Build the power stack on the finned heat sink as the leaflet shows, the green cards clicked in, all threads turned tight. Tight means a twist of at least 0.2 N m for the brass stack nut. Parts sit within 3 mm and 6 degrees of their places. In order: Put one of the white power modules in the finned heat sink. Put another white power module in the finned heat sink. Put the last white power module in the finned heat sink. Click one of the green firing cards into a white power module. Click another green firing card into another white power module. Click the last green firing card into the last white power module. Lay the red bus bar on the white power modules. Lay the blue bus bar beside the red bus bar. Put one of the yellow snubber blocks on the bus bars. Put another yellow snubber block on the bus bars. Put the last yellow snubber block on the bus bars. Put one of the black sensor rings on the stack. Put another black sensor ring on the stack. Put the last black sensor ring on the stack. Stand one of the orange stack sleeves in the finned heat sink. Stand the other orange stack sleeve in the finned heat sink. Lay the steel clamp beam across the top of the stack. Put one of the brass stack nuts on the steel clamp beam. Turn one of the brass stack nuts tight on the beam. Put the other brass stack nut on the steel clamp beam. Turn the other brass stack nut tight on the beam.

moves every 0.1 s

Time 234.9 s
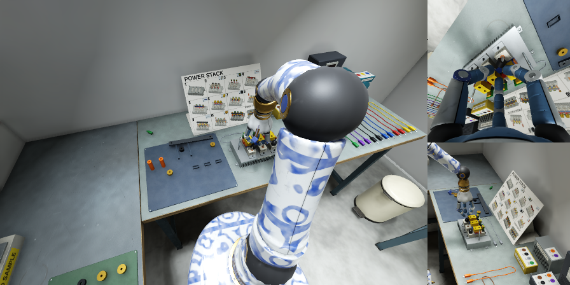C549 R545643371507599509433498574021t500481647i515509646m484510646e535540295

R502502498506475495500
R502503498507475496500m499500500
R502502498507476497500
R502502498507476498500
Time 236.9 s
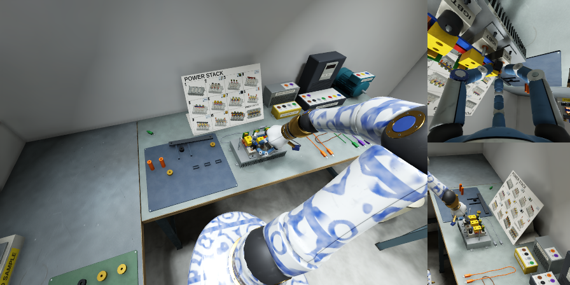C549 R549649369453583530432488428025t500479646i518511646m482511646e571547286

hold
hold
hold
hold
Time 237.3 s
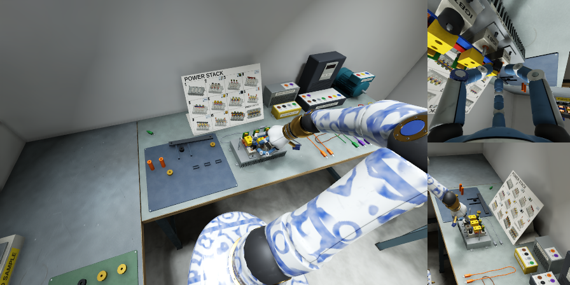C549 R549649369452582530434488426025t500479646i518511646m482511646e574549285

hold
hold
R498504501e506504501
R496508503e509507503
R495509504e509507504
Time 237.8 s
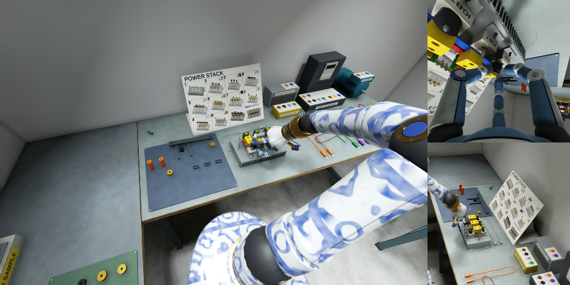C549 R548651370452582530434488426025t500479646i518511646m482511646e576550286

R494508503e507506504
R495506502500501500500e506505503
R497505502e505504502
R498504502e505504502
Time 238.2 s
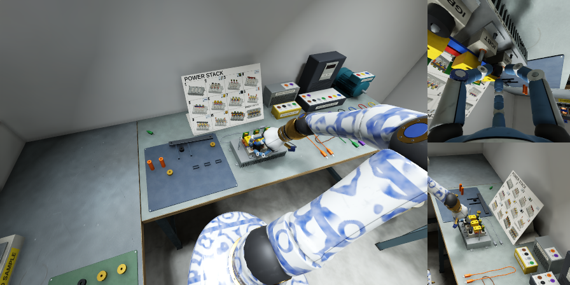C549 R546654371452582530433488426025t500479646i518511646m482511646e579552287

R498503501e505504501
Re503503500
R499500500
hold
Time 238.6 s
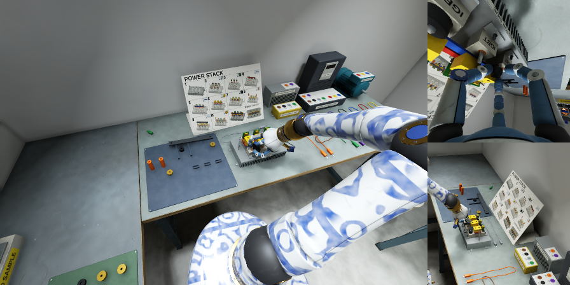C549 R545654371452582530433488426025t500479646i518511646m482511646e580553288

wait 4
R499500500
R498500499e503501499
Re503501499
hold
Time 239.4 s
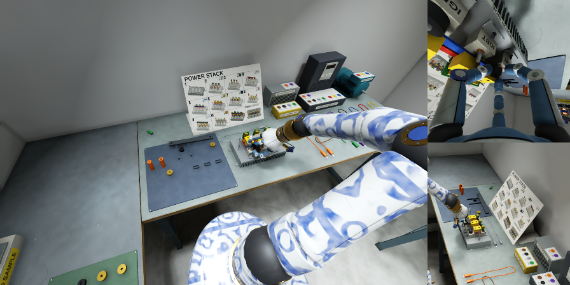C549 R545655371452582530433488426025t500479646i518511646m482511646e581554287

hold
Rt500502500i498499500m502499500
Rt500504500i497497500m504498500
Ri497497500m504498500
Rt500499500i499499500m504498500
Ri501500500m504497500
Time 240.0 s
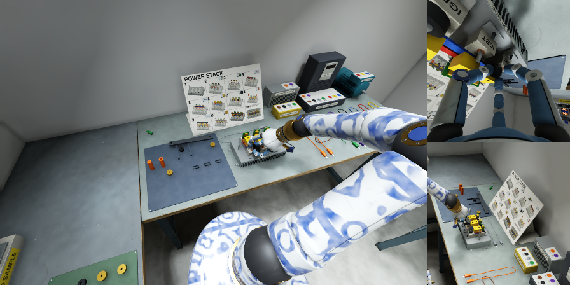C549 R545655371452582530433488426021t500480647i516510647m486509647e581554287

Rm504497500
Rt500504499i495497498m503498498
Rt500506498i494496497m503498497
Rt500505499i495497498m502498498
